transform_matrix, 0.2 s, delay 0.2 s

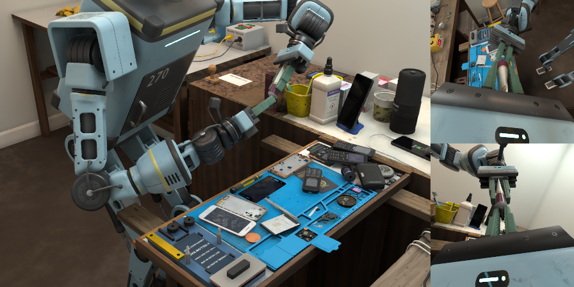R 431 7 990, 41 83 38, 60 -56 57, 11. L 436 42 1020, -12 -77 -63, -77 47 -43, 21. Base. Camera 945 -1145 1535, -45 76 -47, 86 51 0
right matrix: -0.683 0.603 0.413 0.431 0.009 -0.558 0.830 0.007 0.730 0.570 0.376 0.990; gripper: 0.011
left matrix: -0.628 -0.769 -0.117 0.436 -0.431 0.469 -0.771 0.042 0.648 -0.434 -0.627 1.020; gripper: 0.021
base: 0.000 0.000 0.000

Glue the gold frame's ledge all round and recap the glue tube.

right matrix: -0.496 0.804 0.329 0.431 -0.126 -0.441 0.889 0.007 0.859 0.399 0.320 0.989; gripper: 0.008
left matrix: -0.885 -0.450 -0.120 0.435 -0.204 0.605 -0.770 0.042 0.419 -0.657 -0.627 1.018; gripper: 0.016
